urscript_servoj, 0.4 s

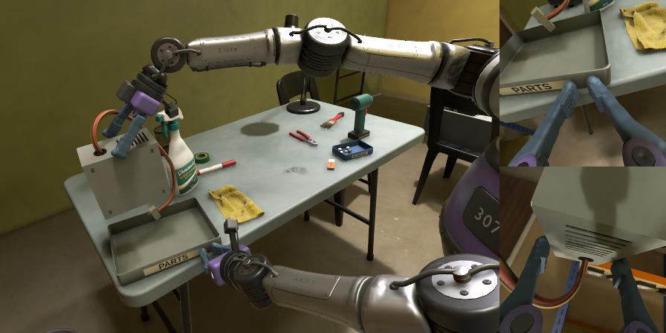R joints 104 13 -123 24 -46 49 155, 824 -251 290, 64 23 -73, -42 90 -9, 85. L joints 68 -9 -106 33 7 13 -105, 658 -179 21, 46 -80 -37, -87 -50 0, 14. Torso joints 163. Camera 582 389 548, -5 -88 -48, -99 9 -7
servoj([1.8115, 0.2343, -2.1416, 0.4176, -0.8074, 0.8570, 2.7136]) # right
rq_move(38) # right
servoj([1.1829, -0.1646, -1.8429, 0.5837, 0.1190, 0.2228, -1.8397]) # left
rq_move(220) # left
set_torso([0.163])

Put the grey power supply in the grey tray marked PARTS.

servoj([1.7890, 0.2384, -2.1578, 0.4686, -0.8275, 0.7923, 2.7494]) # right
rq_move(62) # right
servoj([1.1869, -0.1561, -1.8421, 0.6026, 0.1193, 0.2133, -1.8390]) # left
